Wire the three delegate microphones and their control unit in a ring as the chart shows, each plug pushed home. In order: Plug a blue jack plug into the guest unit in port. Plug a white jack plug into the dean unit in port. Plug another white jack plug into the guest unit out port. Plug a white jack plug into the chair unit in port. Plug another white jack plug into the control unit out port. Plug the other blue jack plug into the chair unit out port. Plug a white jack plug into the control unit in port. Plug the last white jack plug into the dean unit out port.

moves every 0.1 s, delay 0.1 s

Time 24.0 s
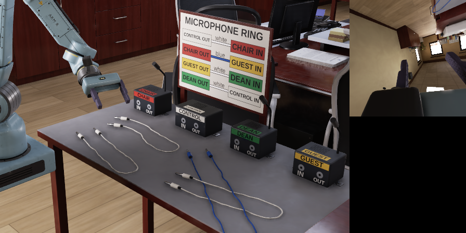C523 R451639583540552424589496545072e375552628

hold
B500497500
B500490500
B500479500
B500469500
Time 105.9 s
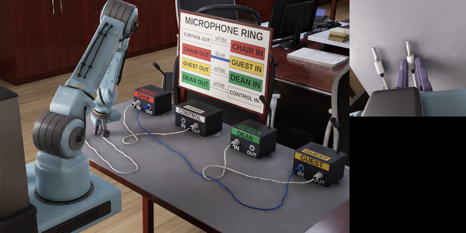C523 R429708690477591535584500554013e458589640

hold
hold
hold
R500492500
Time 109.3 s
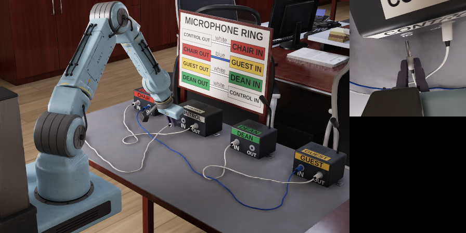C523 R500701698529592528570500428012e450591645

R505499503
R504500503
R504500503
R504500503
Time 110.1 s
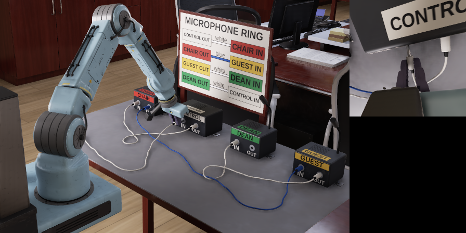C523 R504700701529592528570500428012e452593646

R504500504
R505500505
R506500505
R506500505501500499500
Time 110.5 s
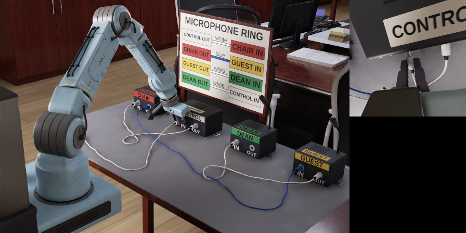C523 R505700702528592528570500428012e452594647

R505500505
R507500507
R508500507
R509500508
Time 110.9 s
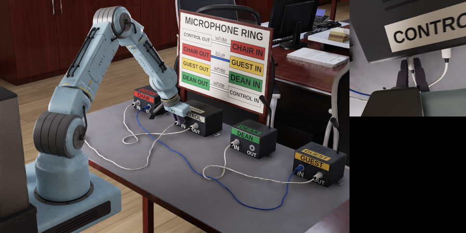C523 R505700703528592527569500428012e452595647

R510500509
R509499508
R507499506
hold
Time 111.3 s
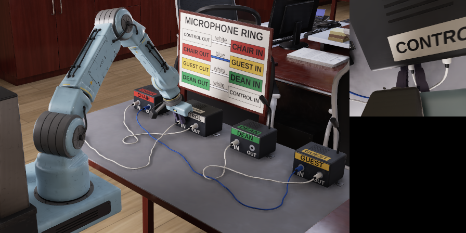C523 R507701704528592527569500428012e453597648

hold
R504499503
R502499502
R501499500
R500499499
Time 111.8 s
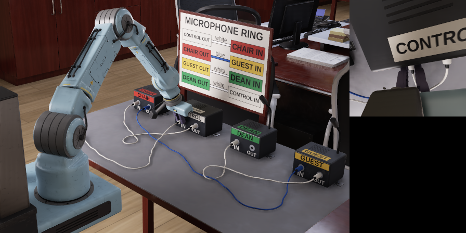C523 R507701704528592528570500428012e454596648

R499499498
hold
hold
R500500500500500500500
hold
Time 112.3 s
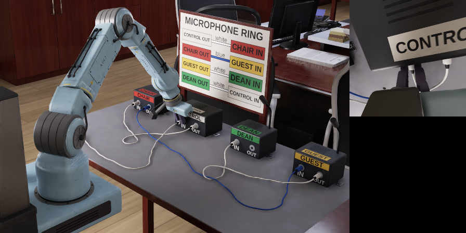C523 R507701704529592528570500428012e454596647

hold
hold
R500500500500500500515
hold
hold
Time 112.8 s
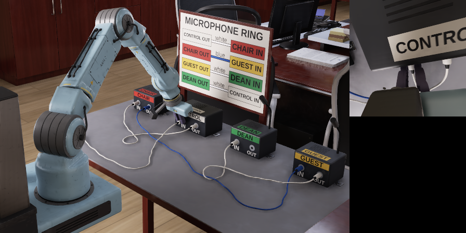C523 R507701704528592528570500429015e454596647

hold
hold
hold
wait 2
R497493497
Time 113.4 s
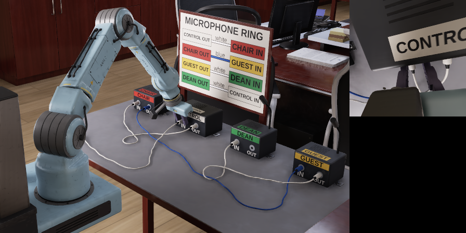C523 R507701704528592528570500428027e454596647

R494485495
R488475492500499499500
R482470490500497499500
R469473488500490500500
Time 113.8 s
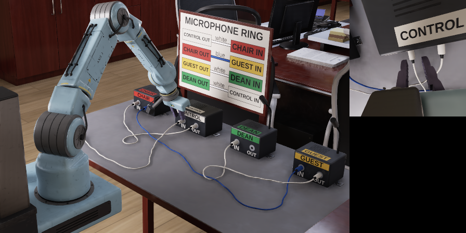C523 R502691701529591529571500430027e448588642

R456482486500483500500
R447492484500477500500
R441499484500474500500
R440502484500472500500
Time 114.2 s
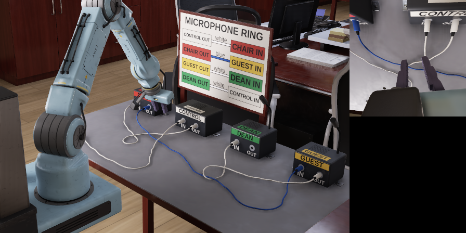C523 R480687694518591536590500456027e446576631

R440503485500472500500
R440503484501472500500
R439503483501472500500
R440502483500472501500
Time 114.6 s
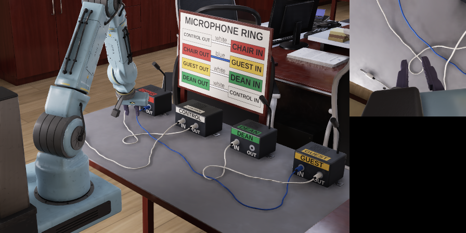C523 R450688686500591542600499502027e448571624

R439503483500471501500
R440503483500472501500
R441504483500473501500
R451512486500477500500
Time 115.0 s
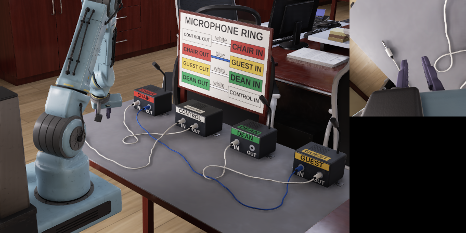C523 R427689679485591538592499539027e447571623

R463520490500483500500
R479522494500491501500
R494518498500497501500
R500510500
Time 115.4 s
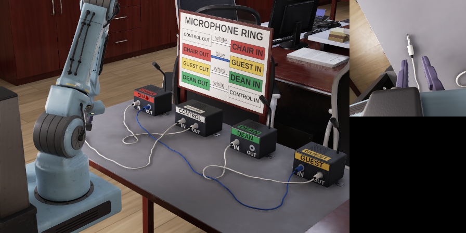C523 R417698676478591535585499553027e445576631

R500503500
hold
hold
hold
hold
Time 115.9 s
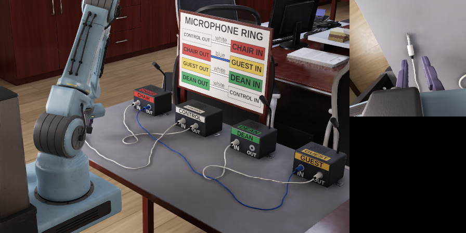C523 R417698676478591535585500553027e445577632

hold
R498506503
R496513505501499500500
R495517507
R495517507
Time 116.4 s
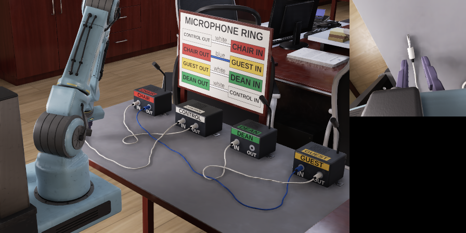C523 R416703678478591536584499554027e445581637

R497515507500500501500
R498512506
R499507503
R499502500
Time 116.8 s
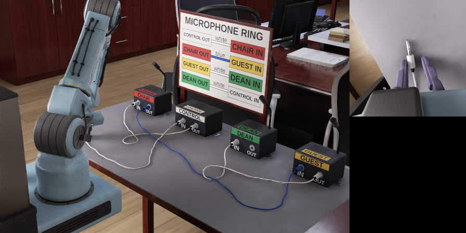C523 R414708681477590536584500554027e445585642

hold
R501500500500500500473
R500500500
hold
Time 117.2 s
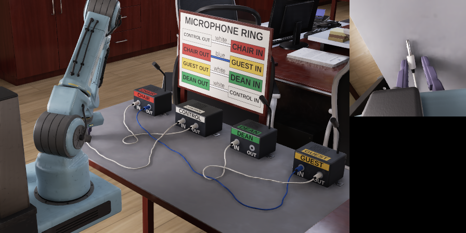C523 R415708681477590536584500554020e445585641

hold
hold
hold
hold
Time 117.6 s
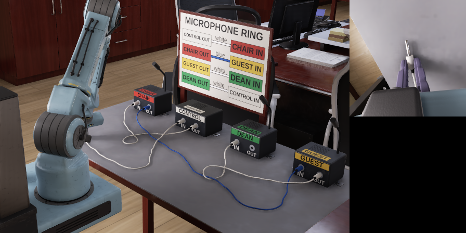C523 R415708681477590536584500554012e445585641

hold
R500493500
R500485500
R502474499
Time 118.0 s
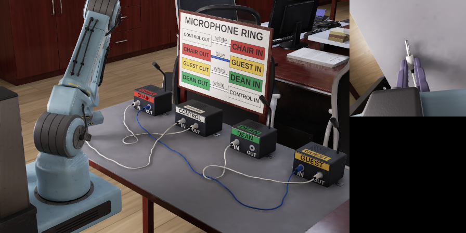C523 R414705681477590536584500554012e445583639

R507466498500502500500
R520465494500506500500
R533472490500509500500
R546484486499513500500
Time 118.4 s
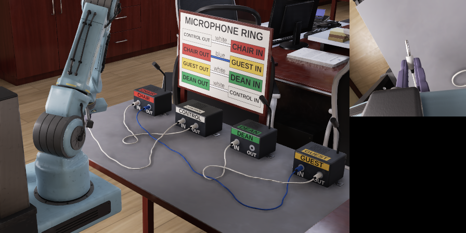C523 R425690677481590538589500545012e448572625

R554495483499515500500
R556500482500516500500
R558501481500517499500
R558501481500517499500
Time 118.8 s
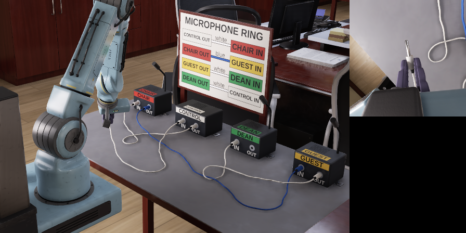C523 R447690670490591541597500524012e459570615

R557501482500516500500
R558501481499517500500
R558501481499517500500
R558501481500516500500
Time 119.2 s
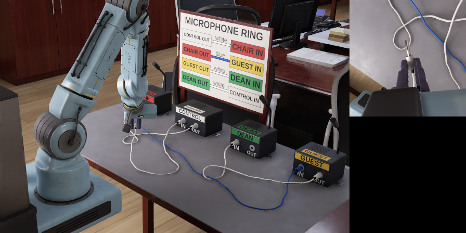C523 R473690662500591542600500499012e470570605

R558501480500516500500
R557501481500517499500
R557501481499517499500
R557501481499517500500
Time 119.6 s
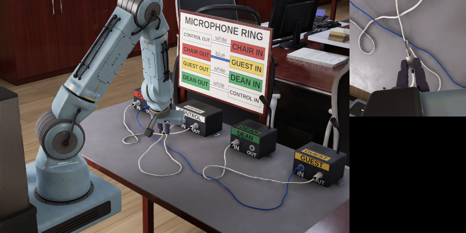C523 R498691653511591540597500474012e478572597

R558501480500517500500
R558501480500516500500
R557501481500516500500
R557501481500517500500
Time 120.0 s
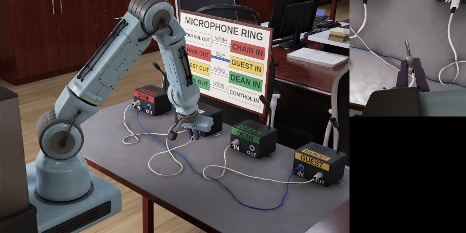C523 R524691645520591536587500451012e486576591

R556502481499516500500
R554504483499515500500
R550507488500514500500
R540513497500510500500
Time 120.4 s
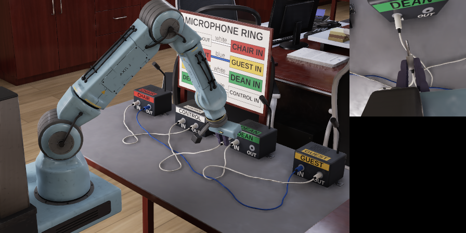C523 R550694637528591529572500431012e493583590

R528518505500505499500
R517518508500502499500
R509513507
R504507505
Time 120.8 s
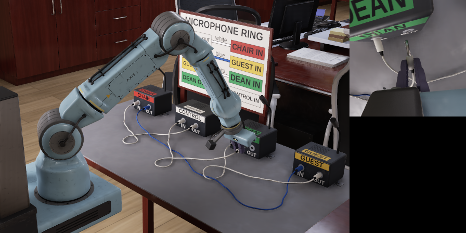C523 R556700640529591528570500429012e499590595

R501502502
hold
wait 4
R501500500
R503501499
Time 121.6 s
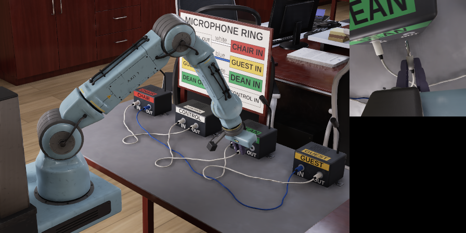C523 R557700640529591528570500429012e500591595

R505501499
R505501500
R505501501500499501500
R505501503
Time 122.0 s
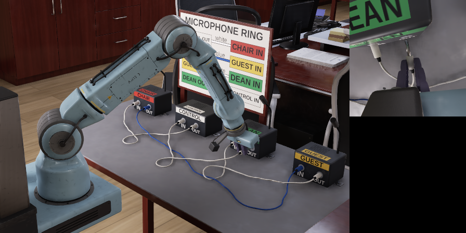C523 R559701640529591529571500429012e501592594

R504500503500500500500
R503500505
R504499504
R504500504
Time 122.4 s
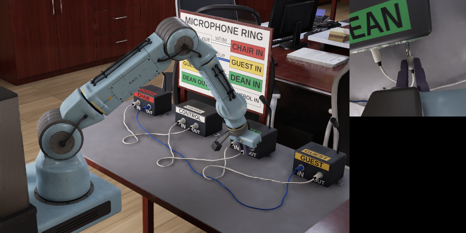C523 R561701642529592529571500429012e501594596

R504500504
R504500504
R504500505
R505500506
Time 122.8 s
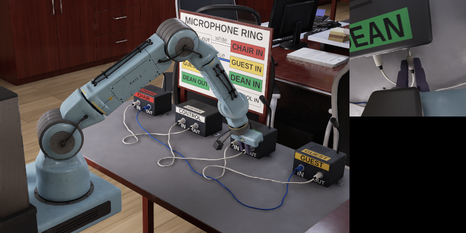C523 R562701643528592528570500429012e502595597

R505500506
R505500505
R506500507e500503507
R508500508
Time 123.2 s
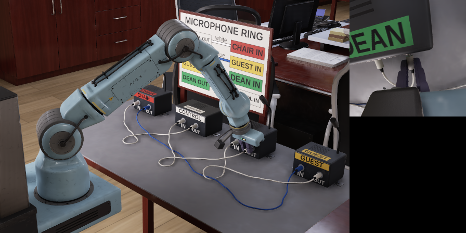C523 R563701644528592528570500429012e502596598

R509500509
R509500509
R506500507
hold
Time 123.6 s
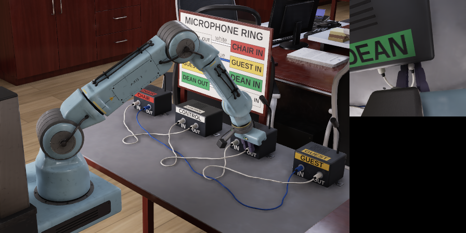C523 R565701646528592528570500429012e502597600

hold
R502500503
R501500502
R499500500
R498500499
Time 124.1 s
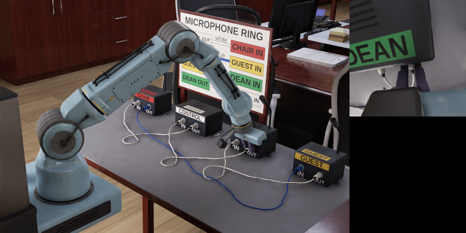C523 R565701646529592528571500429012e502597599

hold
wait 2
R500500500500500500500
hold
hold
